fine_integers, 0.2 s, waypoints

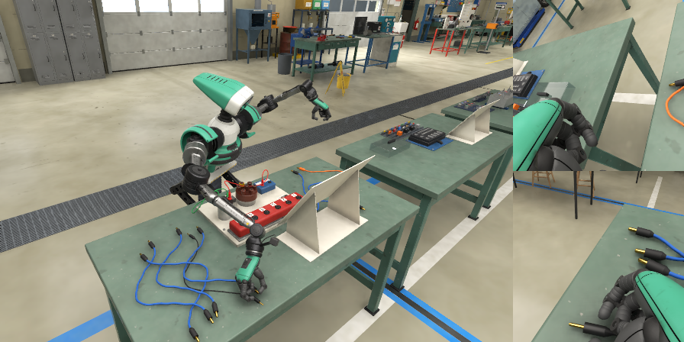R 643 -642 11, 50 -15 -85, -31 -95 -1, 12, tips 18 28 106, 18 66 108, 6 44 74, -10 40 66, -21 39 60. L 448 456 269, 0 -1 -100, -92 -39 0, 16, tips 18 -25 106, 17 -68 108, 6 -44 74, -10 -40 66, -21 -39 60. Base. Camera 979 -1319 917, -41 77 -48, 87 49 4
64287,-64187,1150,29182,-4691,8265,1161,1751,2802,10629,1780,6574,10797,620,4351,7447,-963,4016,6616,-2130,3900,5990,44850,45636,26925,26150,-17323,51,1583,1759,-2516,10605,1745,-6805,10766,644,-4392,7387,-1002,-4023,6618,-2141,-3908,5974,0,0,0

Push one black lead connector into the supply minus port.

64233,-64544,723,29434,-3905,8335,1187,1758,2781,10632,1802,6587,10743,561,4353,7417,-966,4020,6629,-2098,3950,5974,44845,45636,26933,26152,-17322,51,1590,1752,-2550,10605,1747,-6811,10762,642,-4377,7415,-1004,-4023,6627,-2081,-3920,5892,-3,-2,0
